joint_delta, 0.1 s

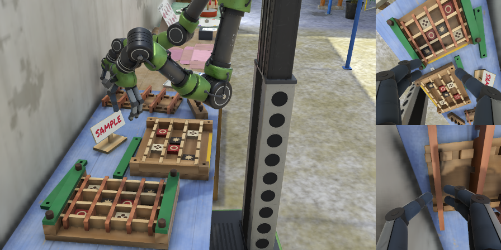R joints 27 24 54 11 -40 163, 610 -474 78, -1 0 -100, -96 27 1, 19, tips 0 -19 145, 12 18 147, -12 18 147. L joints 35 8 126 43 -113 128, 439 390 351, 3 2 -100, 76 -64 1, 59, tips 0 39 146, 12 -38 147, -12 -38 147. Torso joints 809. Base. Camera 287 1548 914, -3 -88 -47, -100 3 1

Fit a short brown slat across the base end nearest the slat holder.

R499501489501514504501t500501500i500500500m500499500 L500500500500500500501t500500500i500499500m500499500 B500500500
